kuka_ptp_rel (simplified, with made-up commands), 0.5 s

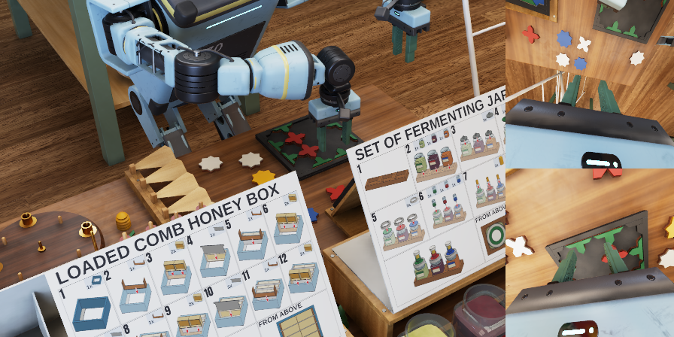R joints 126 7 -100 81 -83 83 -92, 525 15 53, 0 -1 -100, -26 -97 0, 52. L joints 138 32 -87 81 103 -105 -46, 563 193 240, 1 1 -100, -99 13 0, 34. Torso joints 359. Base. Camera 1609 -983 1132, -65 45 -62, 61 79 -6

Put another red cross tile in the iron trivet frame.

R: PTP_REL {A1 -1.68, A2 3.07, A3 0.15, A4 -14.81, A5 0.02, A6 1.17, A7 -12.02}
L: PTP_REL {A1 0.01, A2 0.04, A3 0.01, A4 0.08, A5 0.01, A6 0.00, A7 0.04}
